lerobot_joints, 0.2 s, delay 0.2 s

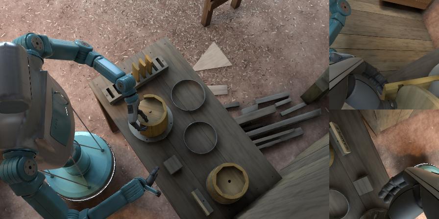R joints 29 40 -21 104 60 -86 156, 505 -230 231, 55 72 -42, -26 -33 -91, 29, tips 15 24 124, 21 69 125, 4 69 125. L joints 32 25 -47 97 65 -49 -85, 469 14 160, 60 -27 -75, 34 94 -7, 22, tips 16 -28 124, 21 -65 125, 5 -65 125. Torso joints 426. Base. Camera 498 -487 1683, 4 35 -94, 100 -8 2
{"right_j1.pos": 28.8, "right_j2.pos": 40.1, "right_j3.pos": -20.6, "right_j4.pos": 104.2, "right_j5.pos": 60.4, "right_j6.pos": -86.1, "right_j7.pos": 156.1, "right_grip.pos": 31, "right_thumb_x.pos": 15.1, "right_thumb_y.pos": 24.3, "right_thumb_z.pos": 124.1, "right_index_x.pos": 21.3, "right_index_y.pos": 68.8, "right_index_z.pos": 125.3, "right_middle_x.pos": 4.1, "right_middle_y.pos": 68.7, "right_middle_z.pos": 125.0, "left_j1.pos": 31.9, "left_j2.pos": 24.9, "left_j3.pos": -46.9, "left_j4.pos": 96.8, "left_j5.pos": 65.3, "left_j6.pos": -49.0, "left_j7.pos": -85.3, "left_grip.pos": 23, "left_thumb_x.pos": 15.6, "left_thumb_y.pos": -27.8, "left_thumb_z.pos": 124.2, "left_index_x.pos": 21.2, "left_index_y.pos": -65.4, "left_index_z.pos": 125.2, "left_middle_x.pos": 4.6, "left_middle_y.pos": -65.2, "left_middle_z.pos": 125.4, "t1.pos": 426.0, "forward.pos": 0.0, "left.pos": 0.0, "turn_left.pos": 0.0}

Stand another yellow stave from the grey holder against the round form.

{"right_j1.pos": 28.7, "right_j2.pos": 40.1, "right_j3.pos": -20.6, "right_j4.pos": 104.2, "right_j5.pos": 60.4, "right_j6.pos": -86.1, "right_j7.pos": 156.1, "right_grip.pos": 31, "right_thumb_x.pos": 15.1, "right_thumb_y.pos": 23.8, "right_thumb_z.pos": 124.6, "right_index_x.pos": 21.6, "right_index_y.pos": 69.3, "right_index_z.pos": 125.2, "right_middle_x.pos": 4.1, "right_middle_y.pos": 68.6, "right_middle_z.pos": 124.9, "left_j1.pos": 32.5, "left_j2.pos": 25.2, "left_j3.pos": -46.7, "left_j4.pos": 98.2, "left_j5.pos": 64.9, "left_j6.pos": -50.0, "left_j7.pos": -83.7, "left_grip.pos": 24, "left_thumb_x.pos": 15.6, "left_thumb_y.pos": -27.7, "left_thumb_z.pos": 124.1, "left_index_x.pos": 21.2, "left_index_y.pos": -65.5, "left_index_z.pos": 125.2, "left_middle_x.pos": 4.6, "left_middle_y.pos": -65.0, "left_middle_z.pos": 125.4, "t1.pos": 426.0, "forward.pos": 0.0, "left.pos": 0.0, "turn_left.pos": 0.0}
